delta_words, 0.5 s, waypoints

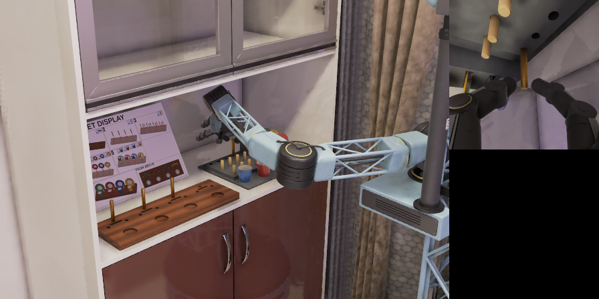R 16 863 2250, 18 76 62, -94 -6 34, 20, tips 0 -23 176, 30 125 157, 0 20 178, -30 124 157. Camera 970, 0 37 93, 100 1 0

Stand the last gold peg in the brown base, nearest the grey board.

R right 5 down 23 away 19 tipaway 0 open 1t500500500i500500501m500500500r500500500
